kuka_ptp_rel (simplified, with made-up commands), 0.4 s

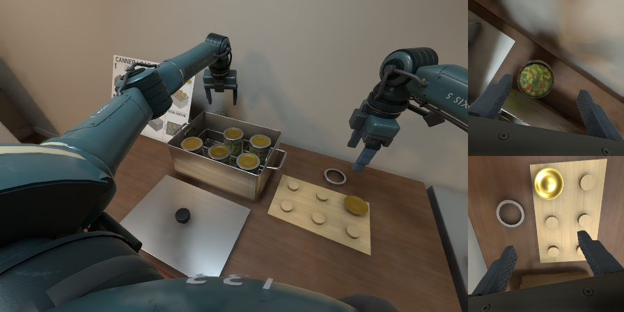R joints 92 3 -86 53 -90 94 123, 568 -9 190, -1 1 -100, -96 -29 0, 80. L joints 84 36 -70 34 -113 81 25, 655 466 162, 23 13 -97, 48 -88 0, 85. Torso joints 407. Base. Head 33 43. Camera 99 46 521, 61 40 -68, 55 -83 0

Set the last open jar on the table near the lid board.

R: PTP_REL {A1 0.00, A2 -0.06, A3 -0.01, A4 -0.12, A5 0.00, A6 0.01, A7 -0.06}
L: PTP_REL {A1 -0.52, A2 -0.99, A3 -0.09, A4 -1.94, A5 0.05, A6 -1.07, A7 -0.58}
